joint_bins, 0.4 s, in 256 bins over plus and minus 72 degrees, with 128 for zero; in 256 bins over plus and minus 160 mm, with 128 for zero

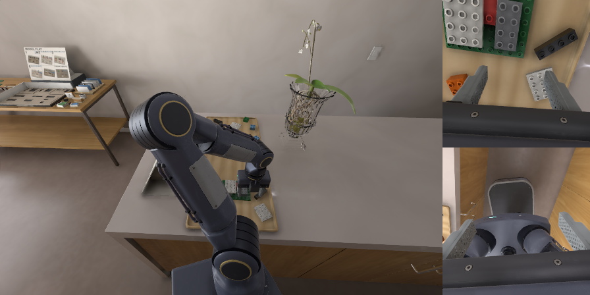R joints -41 18 1 59 -17 115 36, 368 -78 446, 0 0 -100, 0 -100 0, 110. L joints -21 -20 -60 134 -44 52 63, 189 403 77, 0 0 -100, 97 -25 0, 74. Torso joints 580. Base. Head 76 44. Camera -9 80 678, 17 70 -70, 97 -24 0

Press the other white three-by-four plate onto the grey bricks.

128 128 128 128 128 128 128 255 102 132 118 129 125 127 85 171 128 128 128 128 128 128
